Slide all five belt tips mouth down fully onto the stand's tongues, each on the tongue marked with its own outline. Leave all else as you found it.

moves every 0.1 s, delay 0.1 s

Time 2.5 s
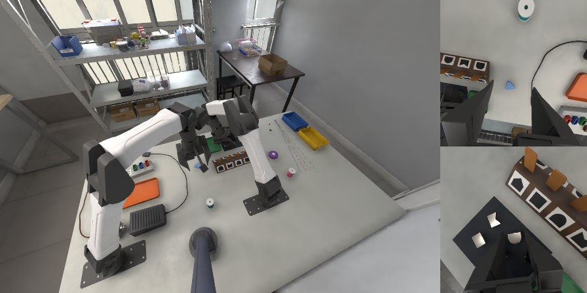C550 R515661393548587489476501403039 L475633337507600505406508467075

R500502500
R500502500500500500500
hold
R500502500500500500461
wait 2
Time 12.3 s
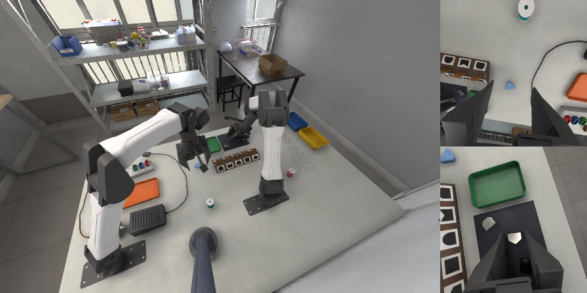C550 R515661404450585483469500595024 L475633337507600505406508467075

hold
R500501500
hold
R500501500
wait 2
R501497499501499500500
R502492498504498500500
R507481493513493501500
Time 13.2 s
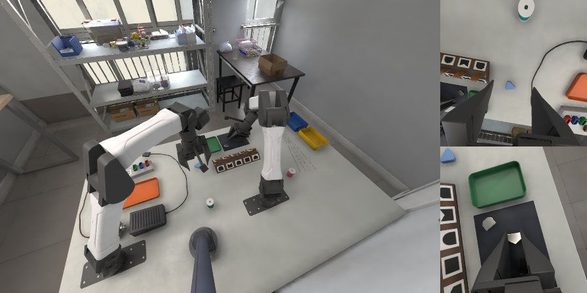C550 R515660403450585484468499595024 L475633337507600505406508467075

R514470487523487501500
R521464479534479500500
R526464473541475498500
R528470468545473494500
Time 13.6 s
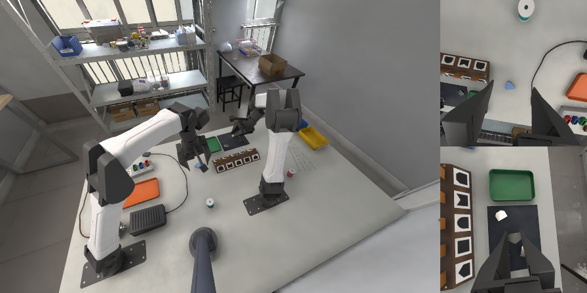C550 R521647398451587506448465578025 L475633337507600505406508467075

R529476466546472490500
R529485467546473486500
R529491468545474482500
R528498472544476478500
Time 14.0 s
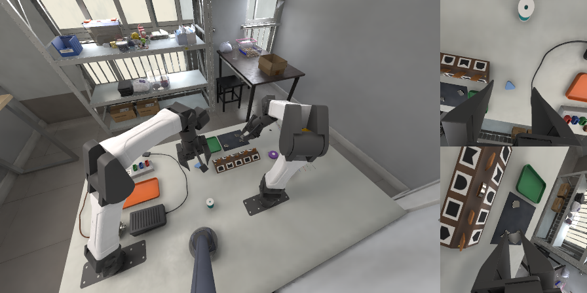C550 R531637387456581540421444525024 L475633337507600505406508467075

R527504476543478475500
R528508480542479472500
R527510484539482471500
R523512490532486473500
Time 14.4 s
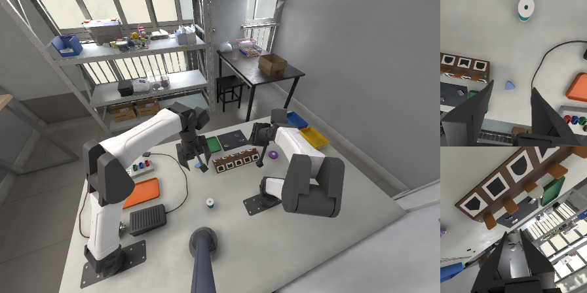C550 R538637377466564569406474477024 L475633337507600505406508467075

R517512495524491478500
R510509498515495487500
R505506499508498494500
R503503500
